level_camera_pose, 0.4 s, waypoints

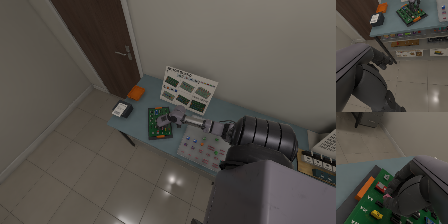R -40 866 355, -6 100 -1, -98 -6 -17, 1, tips 15 38 124, 21 55 125, 5 53 125, -12 43 56, -28 40 51. L -290 566 -236, 18 97 -17, 14 -20 -97, 96, tips 15 12 123, 26 -105 124, 5 -106 125, -16 -106 122, -40 -102 103. Base. Head -64 60. Camera 936, 0 87 50, 100 0 0
R490716339494600499402494483001t500500500i500500500m500500500r500500500l500500500 L428642191518597483514480403096t500500500i500500500m500500500r500500500l500500500 B500500500 E500500

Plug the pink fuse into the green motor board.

R490718338494600507402495482000t502522491i499489496m500488493r500499501l500499500
